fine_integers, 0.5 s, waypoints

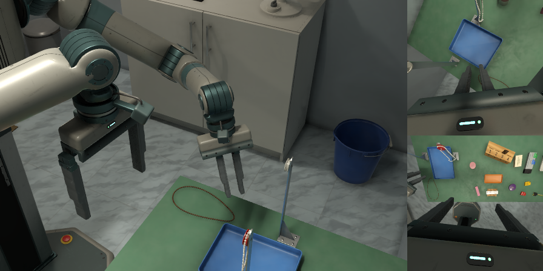R 633 -80 474, 0 0 -100, 0 -100 0, 128. L 670 276 183, 31 -10 -95, -65 -75 -14, 24. Camera 1110 -456 1083, -45 62 -64, 81 59 0
63346,-8040,47446,31401,16,-33,12800,67020,27632,18265,-28720,11105,-5135,2426

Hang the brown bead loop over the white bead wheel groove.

63367,-8031,47444,31405,4,-20,12800,61504,34717,4406,-30945,5448,17,2425
